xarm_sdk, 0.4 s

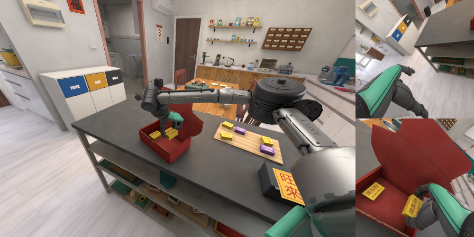R 540 -205 121, -1 0 -100, 40 -92 -1, 54, tips 16 12 124, 24 81 125, 6 82 126, -10 43 56, -22 42 51. L 448 334 208, 0 0 -100, -100 0 0, 96, tips 15 12 123, 23 -106 124, 6 -106 125, -10 -40 66, -22 -39 60. Base. Head -25 25. Camera 143 -39 462, 76 -38 -53, -42 -91 6
right.set_servo_cartesian([540.1, -204.5, 120.8, -179.7, 0.7, 23.5])
right.set_gripper_position(480)
right.move_thumb(15.6, 12.2, 124.3)
right.move_index(23.5, 81.2, 125.1)
right.move_middle(6.0, 81.7, 125.5)
right.move_ring(-10.2, 42.7, 55.7)
right.move_little(-21.9, 41.5, 50.9)
left.set_servo_cartesian([448.0, 333.9, 208.0, 180.0, 0.0, -90.0])
left.set_gripper_position(850)
left.move_thumb(15.1, 12.3, 123.0)
left.move_index(23.2, -105.6, 124.3)
left.move_middle(5.9, -106.2, 125.3)
left.move_ring(-10.0, -40.1, 66.2)
left.move_little(-21.6, -39.1, 59.6)
base.move(0.0, 0.0, 0.0)
head.move(-25.0, 25.0)

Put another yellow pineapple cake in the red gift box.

right.set_servo_cartesian([609.1, -186.6, 109.1, -180.2, 0.3, 23.1])
right.set_gripper_position(349)
right.move_thumb(16.2, 24.1, 123.3)
right.move_index(23.6, 74.7, 125.1)
right.move_middle(5.8, 77.4, 125.0)
right.move_ring(-10.6, 42.1, 56.1)
right.move_little(-21.5, 41.5, 50.9)
left.set_servo_cartesian([447.6, 333.8, 207.9, 180.0, 0.0, -90.0])
left.move_thumb(15.0, 12.0, 123.1)
left.move_index(22.6, -105.7, 124.2)
left.move_middle(5.5, -106.2, 125.3)
left.move_ring(-10.0, -40.2, 66.3)
left.move_little(-21.3, -38.4, 59.8)
base.move(-0.1, -0.1, 0.0)
